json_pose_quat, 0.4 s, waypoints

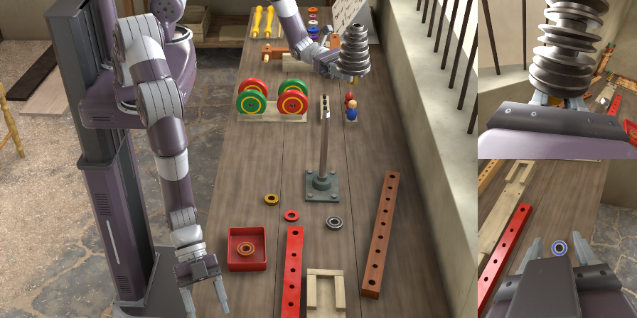R 271 -615 896, 33 -67 -67, -90 -44 0, 61. L 612 54 1122, 67 -74 0, -74 -67 0, 30. Base. Camera 447 -1319 1869, -10 79 -61, 99 9 -5
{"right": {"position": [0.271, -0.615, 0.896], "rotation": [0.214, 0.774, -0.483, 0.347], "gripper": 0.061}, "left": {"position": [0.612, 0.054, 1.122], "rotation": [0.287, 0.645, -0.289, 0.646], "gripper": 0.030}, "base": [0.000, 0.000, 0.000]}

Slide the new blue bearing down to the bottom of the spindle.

{"right": {"position": [0.275, -0.619, 0.868], "rotation": [0.213, 0.777, -0.480, 0.348]}, "left": {"position": [0.611, 0.054, 1.127], "rotation": [0.289, 0.642, -0.288, 0.650], "gripper": 0.000}}
